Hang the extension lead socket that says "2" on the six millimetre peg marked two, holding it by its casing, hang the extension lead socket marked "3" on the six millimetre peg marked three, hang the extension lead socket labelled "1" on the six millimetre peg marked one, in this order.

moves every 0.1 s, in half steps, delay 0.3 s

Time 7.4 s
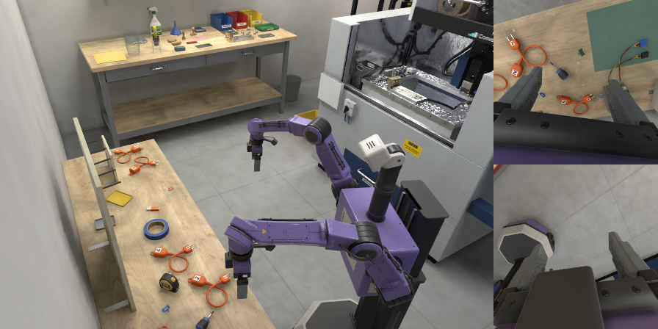C536 R516770621500600500489500599094e576688569 L501738422500600500511500401094e585688421

hold
B501500497
B502500489
B504500478
B506500467
R501502504 L499500504 B508500458
B510500449
R503500503 B512499441
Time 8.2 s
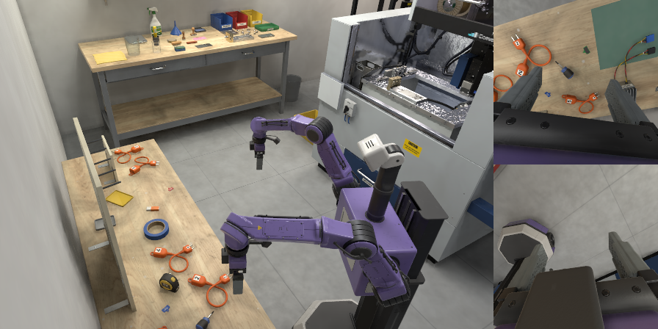C536 R521770626500600500493500600094e577688570 L497738428500600500506500400094e582688423

L500500503 B514499433
B514499428
B515499425
R503500500 L501498501 B516499422
B516499420
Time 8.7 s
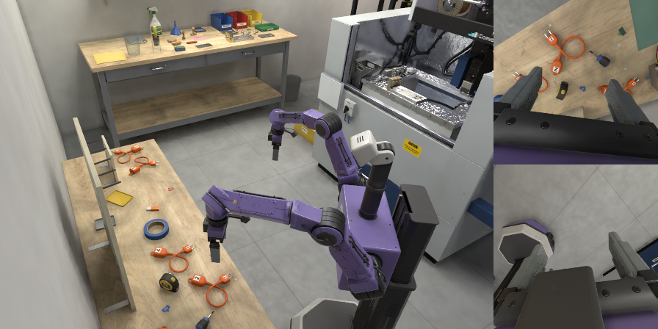C536 R547770648500600500515500599094e589688580 L481738459500600500485500401094e564688435

B515499420
B515499422
B515499426
B514499431
B513499437
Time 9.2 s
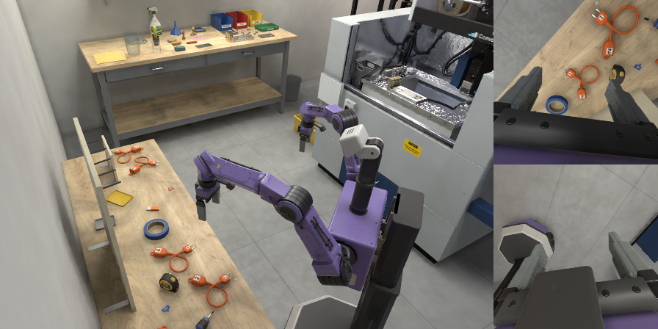C536 R588770667500600500543500590094e609688590 L470738506500600500457500410094e542688458

B511499444
R499498499 B509499452
L500500497 B508499462
B506500472
R497500500 L497500497 B503500483
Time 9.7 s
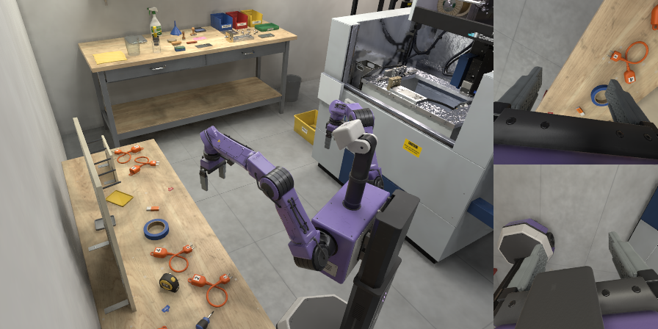C536 R625770673500600500564500577094e627688594 L471738546500600500436500423094e530688483

R496500499 L497500494 B501500493
hold
R499498499
hold
hold
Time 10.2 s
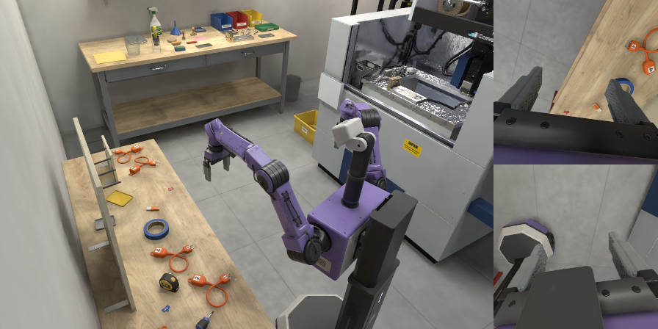C536 R636770673500600500569500572094e634688594 L474738557500600500431500428094e527688492

hold
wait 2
L500502497499502499500
L498508490499508496500
L496516479497516492500
L494526466497524489500e470506473
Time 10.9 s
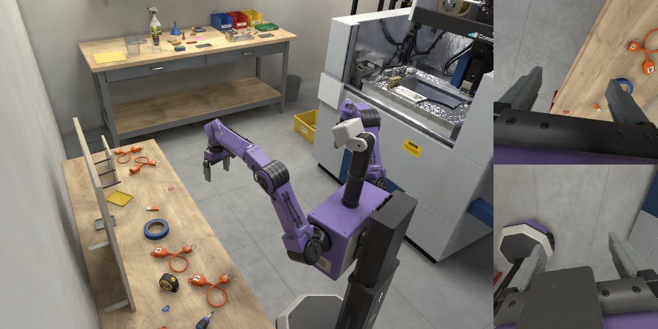C536 R636770673500600500569500572094e634688594 L474738557500600500431500428094e527688492

L494536455496536484500e459510462
L492544445494546480500e449514452
L494552435495556476500e441520445
L494558427498566473500e434528436
L496560418503576472500e431538424
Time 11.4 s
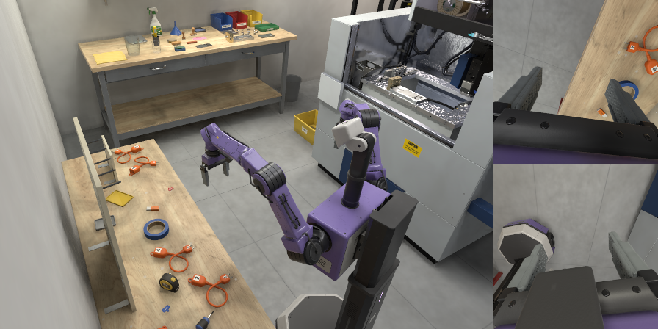C536 R636770673500600500569500572094e634688594 L473742552506600498422503438094e522689488

L498560414505584472500e430546417
L499560412511590472500e430556409
L498560411517596474500e432568403
L496556410524600476500e441578397
L493554410528602480500e451586393
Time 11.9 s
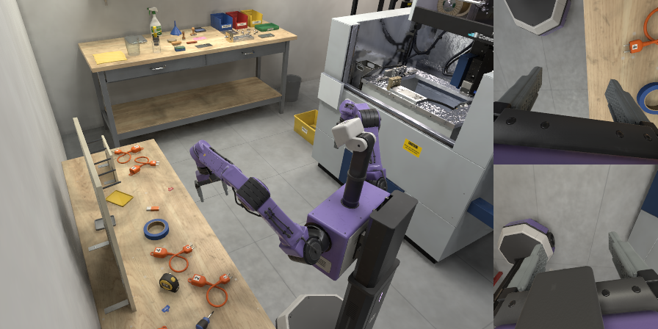C536 R636770673500600500569500572094e634688594 L472754536522597490403520483094e509695473

L489550411531602486500e461594392
L485548410534600491500e472602391
L481542411534596497500e486604394
L476538413533592504500e500606397
L474534413531584511500e512604405
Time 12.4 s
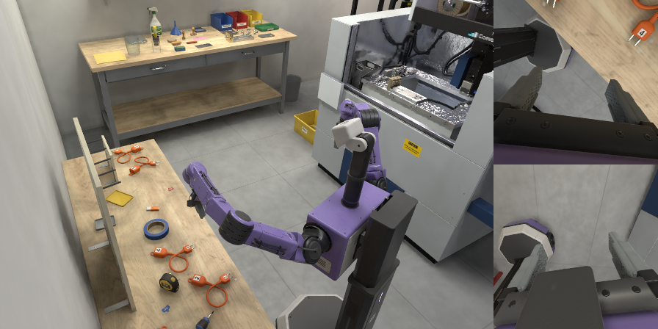C536 R636770673500600500569500572094e634688594 L471766517529595487423531556094e496712451

L472532411528578517500e523602411
L472528411523568520500e532600416
L472524411519560521500
L475520414512552523500
L478516420509544523500
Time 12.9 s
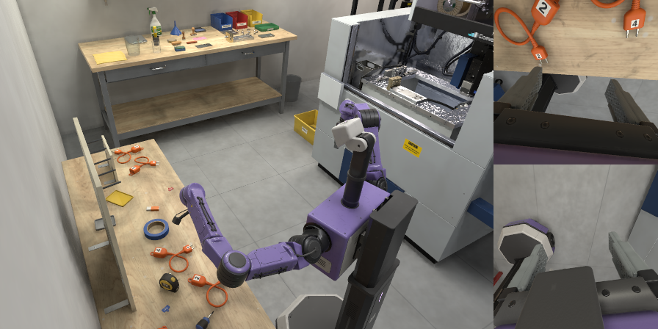C536 R636770673500600500569500572094e634688594 L466774498519598495476510597094e496735429

L482514427504536521500
L485510435502530518500
L489508445499522516500e534540474
L494506458497516511500e527528481
L497504472499510507500e518516487
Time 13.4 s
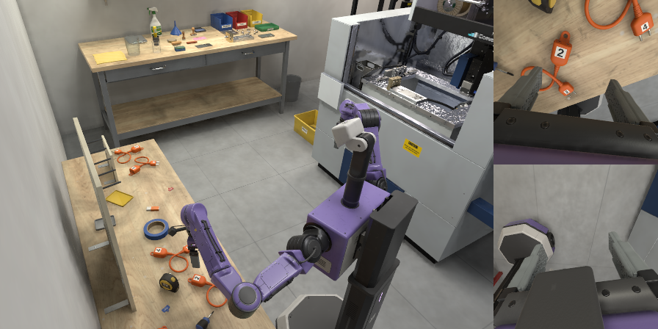C536 R636770673500600500569500572094e634688594 L460779480501600501514499599094e506753415

L498502484e510508493
hold
hold
hold
L500522506500500500468
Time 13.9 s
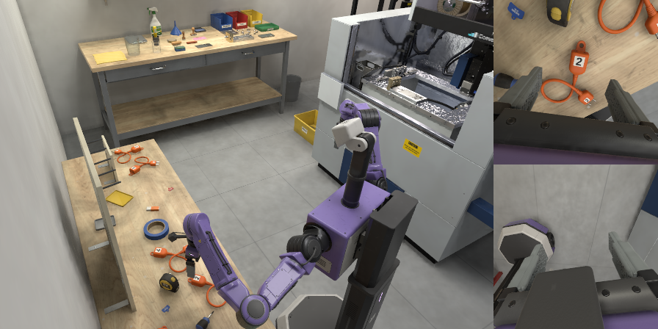C536 R636770673500600500569500572094e634688594 L459780471493600501526501597094e511759411

L500548508
L500574511501500499500
L499586510
L499586507501498499500
L499580504
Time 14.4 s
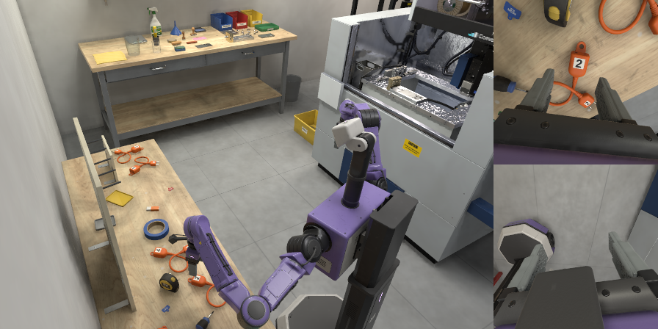C536 R636770673500600500569500572094e634688594 L459785471493600501526501596062e512760411

L500568503
L499558501
L500546500
L500534500
L500520500
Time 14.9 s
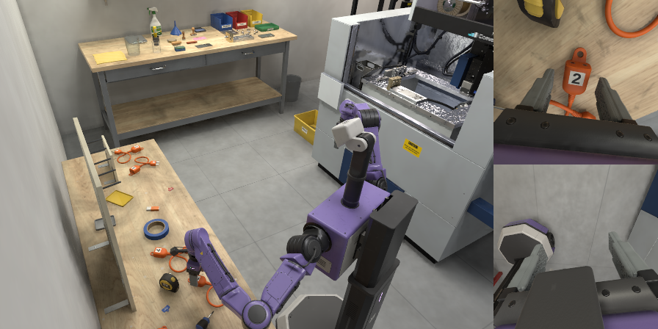C536 R636770673500600500569500572094e634688594 L458802473494600501525500597062e514766410

hold
hold
hold
L500500500500500500460
L500500500500500500460
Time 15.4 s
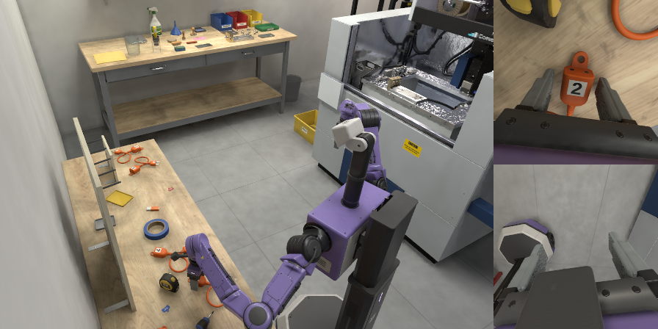C536 R636770673500600500569500572094e634688594 L458808473494600502525500597062e516768410

L500500500500500500460
L500500500500500500490
L500496500500500500490
L500474500500500500490
L500446500
L499412501501498504500
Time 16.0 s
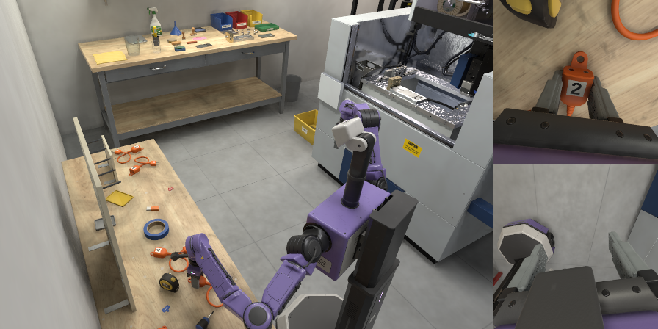C536 R636770673500600500569500572094e634688594 L458808473494600502525500597039e516768410

L494388503503494511500
L489378506504488521500
L482380510506484531500
L476384513506480537500
L469388514506480540500
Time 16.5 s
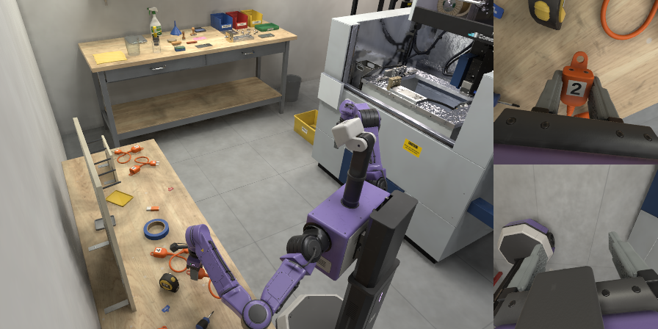C536 R636770673500600500569500572094e634688594 L458792473490599503523500597039e514765410

L465390516505478541500
L461392520503478542500
L458392520503478542500
L456394522500480542500
L456394522500480542500
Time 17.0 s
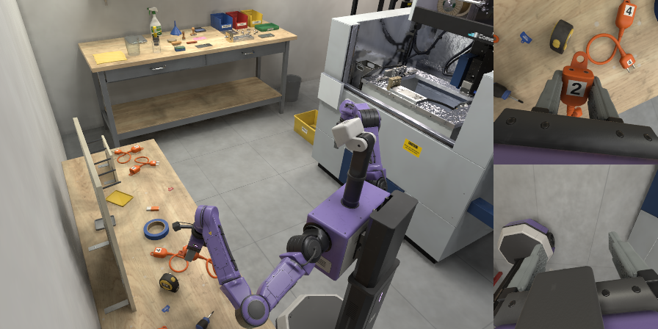C536 R636770673500600500569500572094e634688594 L451768476462593503509500600039e511759411

L456392522498480542500
L456390522498478542500
L458390520495478542500
L459392522495478542500
L461392520492480543500
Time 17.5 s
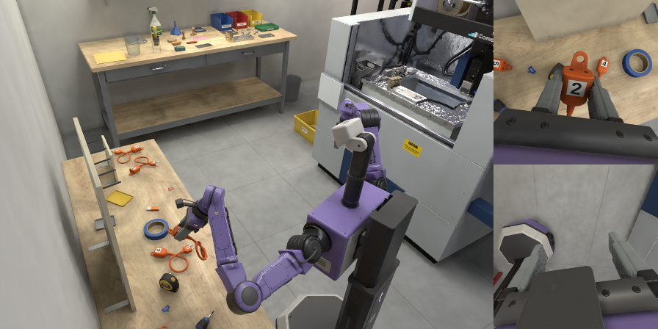C536 R636770673500600500569500572094e634688594 L442745480436577495493500600039e504749416

L461390520492480543500
L461390520491480541500
L461390520489480543500
L461390520488478541500
L462390519485478541500
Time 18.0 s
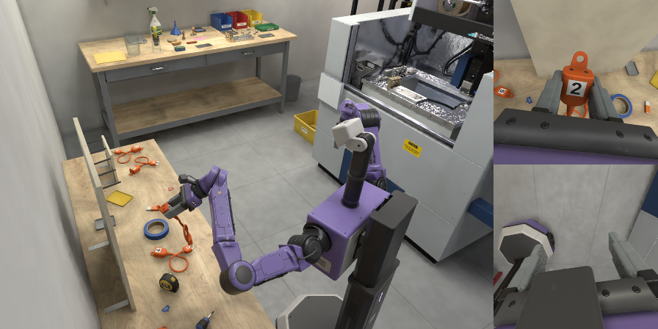C536 R636770673500600500569500572094e634688594 L433722485418553480477500597039e499735425

L463390520485478541500
L463390520483480540500
L466390520482480538500
L469400517482482536500
L475414517483484531500
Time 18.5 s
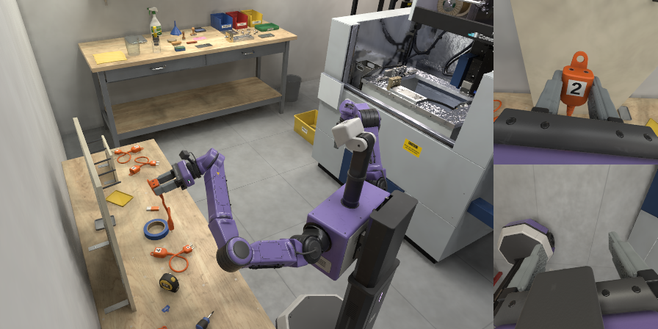C536 R636770673500600500569500572094e634688594 L424698489411525462461500592039e496722436

L485446510
L493474504493496510500
L497492500
hold
hold
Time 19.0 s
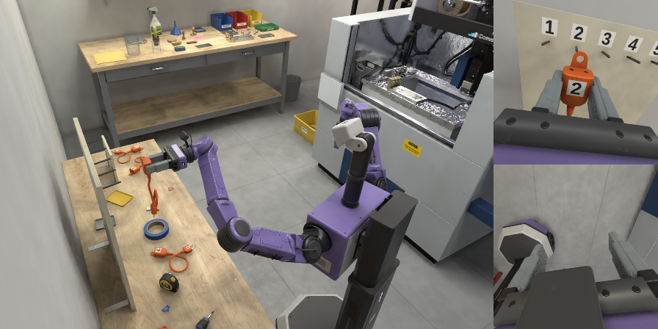C536 R636770673500600500569500572094e634688594 L419680493413501450450500587039e496713448

L500500500
hold
hold
hold
hold
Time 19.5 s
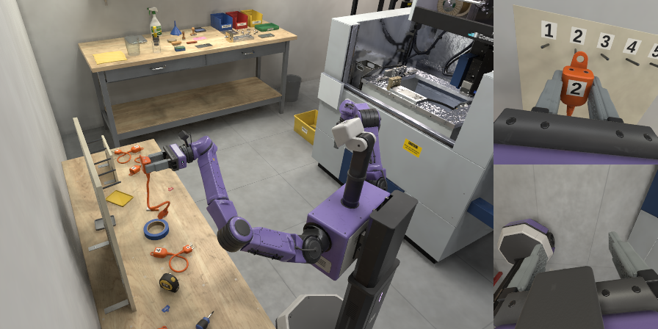C536 R636770673500600500569500572094e634688594 L419680493413500450450501587039e496713449

hold
L497500497
L480508486
L462516474e494518489
L444518462501502501500
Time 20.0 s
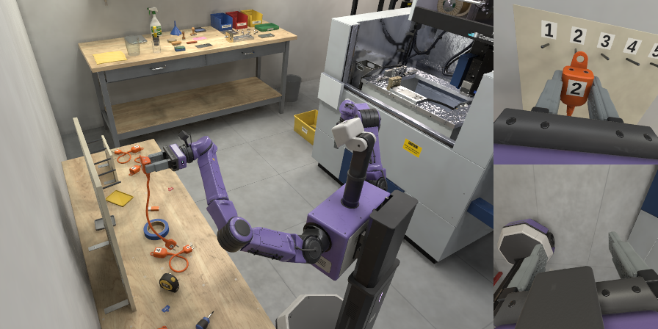C536 R636770673500600500569500572094e634688594 L419680493413500450450501587039e496713449

L437516461
L440510464
L449508469
L456506474
L459504476
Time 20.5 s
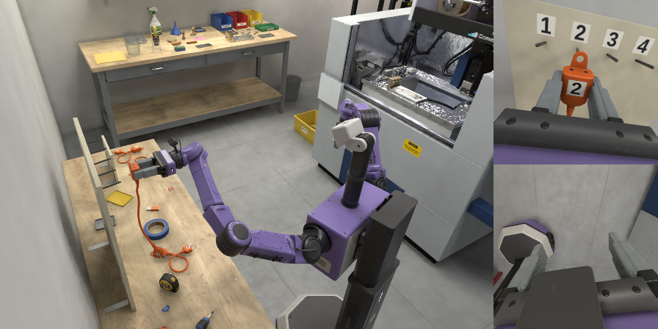C536 R635770673500600500569500572094e634688594 L409683487413500451451500587039e495716447

L460504478
L460504478
L463504478
L463504478
L466504481
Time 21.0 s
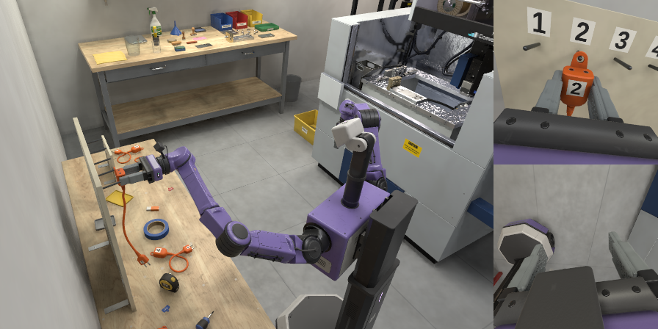C536 R636770673500600500569500572094e634688594 L399684481413500451451500587039e495716447

L473506485e494508506
L484504490
hold
hold
L499500499
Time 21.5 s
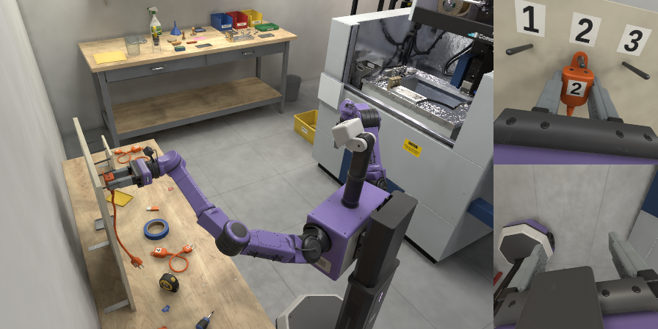C536 R636770673500600500569500572094e634688594 L392685477413500451451500587039e494716448

hold
hold
hold
L500500500500500500513
hold
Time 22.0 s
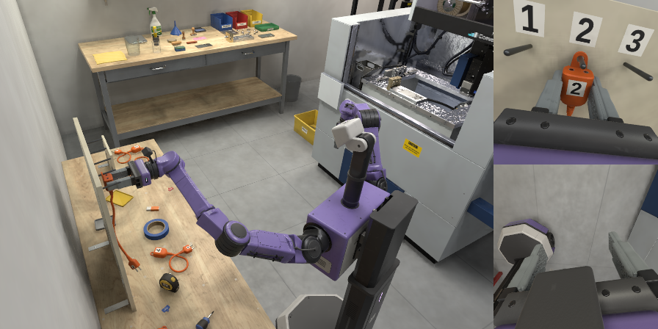C536 R636770673500600500569500572094e634688594 L391685476413499451451500587039e494717448

hold
hold
L501500501
L513500507
L527500515
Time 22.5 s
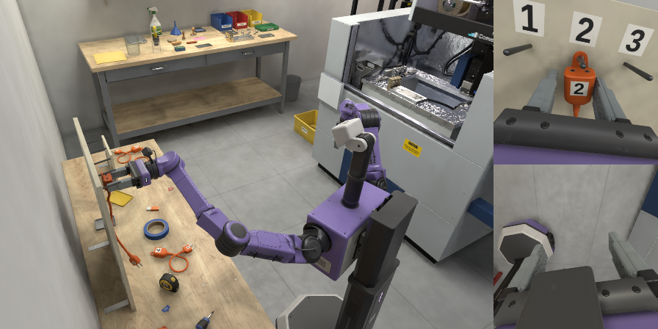C536 R636770673500600500569500572094e634688594 L391685476413499451451500587052e494717448

L550496526
L568494536
L581490543
L585488547e501496499
L585484550
